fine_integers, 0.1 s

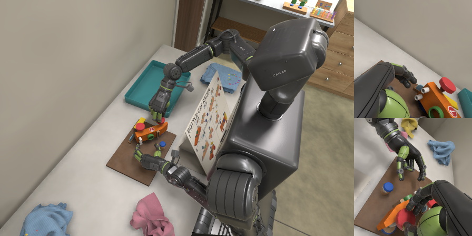R 384 -148 137, -1 0 -100, 8 100 0, 19, tips 15 30 124, 23 64 125, 6 64 125, -10 41 66, -21 39 59. L 378 -5 85, 55 -75 -36, -81 -59 -1, 62, tips 14 -9 124, 24 -85 125, 6 -85 125, -10 -40 66, -22 -39 59. Base. Camera 132 454 963, 17 -60 -78, -91 -40 11
38374,-14753,13667,-1324,-31333,58,1930,1536,2976,12387,2350,6392,12496,634,6421,12486,-1020,4058,6576,-2123,3871,5942,37798,-544,8481,19946,-10276,13728,6170,1444,-862,12430,2412,-8534,12538,621,-8530,12514,-950,-4013,6611,-2153,-3939,5927,0,0,0

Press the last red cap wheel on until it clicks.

38356,-14737,13364,-1324,-31334,59,1762,1531,2976,12420,2395,6414,12547,635,6387,12529,-1020,4009,6614,-2091,3915,5926,37797,-533,8480,19948,-10278,13727,6198,1456,-833,12431,2409,-8551,12538,618,-8547,12516,-956,-4013,6547,-2118,-3942,5852,-2,-4,-1
